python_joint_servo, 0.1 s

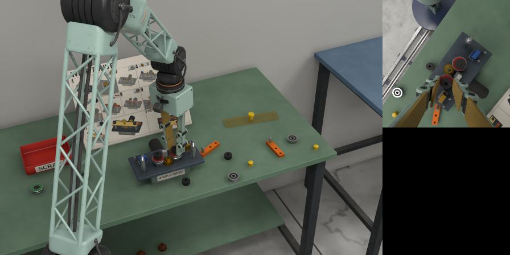R joints 43 21 119 0 40 -162, 472 -416 121, 0 0 -100, 88 48 0, 36. Torso joints 9. Base. Camera -893 1 1298, 75 -26 -61, -36 -93 -4
arm.servo_j([0.753, 0.359, 2.083, -0.007, 0.700, -2.819])
arm.gripper.move(0.036)
torso.move(0.009)
base.move(0.000, 0.000, 0.000)

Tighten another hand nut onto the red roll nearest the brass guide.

arm.servo_j([0.754, 0.359, 2.083, -0.007, 0.700, -2.815])
